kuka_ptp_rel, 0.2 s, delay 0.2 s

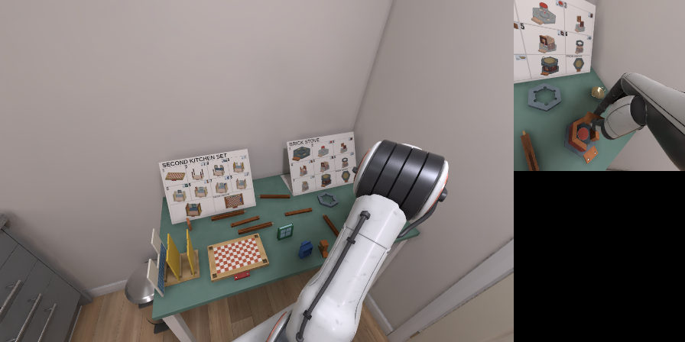R joints 68 27 99 16 21 -25, 368 -616 140, 10 3 -99, 42 -91 1, 0, tips 21 50 177, 23 77 178, 9 64 89, -15 61 80, -31 60 72. Torso joints 517. Base. Camera 18 114 797, 71 -36 -61, -45 -89 0

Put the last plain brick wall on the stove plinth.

PTP_REL {A1 0.25, A2 1.75, A3 -0.86, A4 1.32, A5 -0.98, A6 1.50}
